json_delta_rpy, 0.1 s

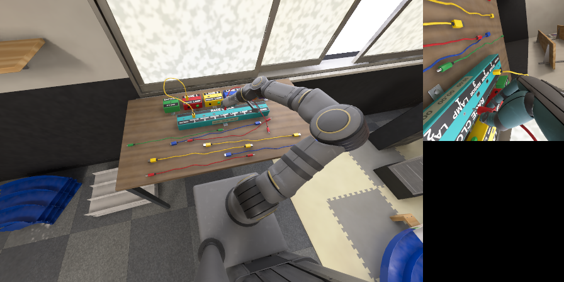R 514 -42 105, 51 0 -86, 2 100 2, 3, tips 14 28 105, 13 49 106, 6 38 53. Base. Camera 7 143 627, 52 -11 -85, -21 -98 0

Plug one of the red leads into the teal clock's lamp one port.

{"arm": {"position": {"x": 4.2, "y": 0.2, "z": -3.7}, "grip": 0.00, "middle": {"middle_x": 0.0, "middle_y": -0.5, "middle_z": 1.1}}}
